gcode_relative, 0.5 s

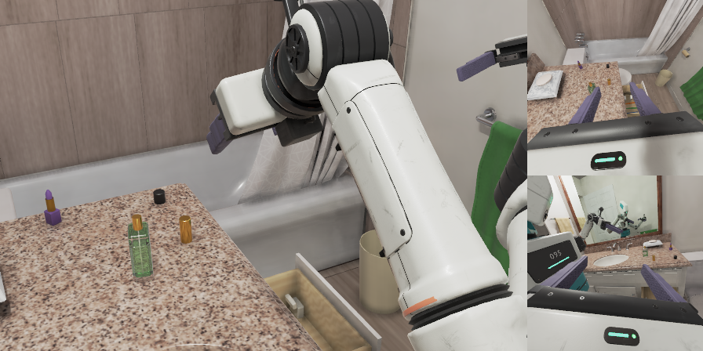R 406 -73 631, -30 95 -7, 89 25 -37, 128. L 295 457 649, 81 -8 -58, -2 -99 12, 69. Camera -261 713 900, 80 -40 -45, -45 -89 0

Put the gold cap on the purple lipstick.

T2 G91 G1 X79.9 Y2.6 Z-75.6 A2.4 B6.6 C11.8 S41.9
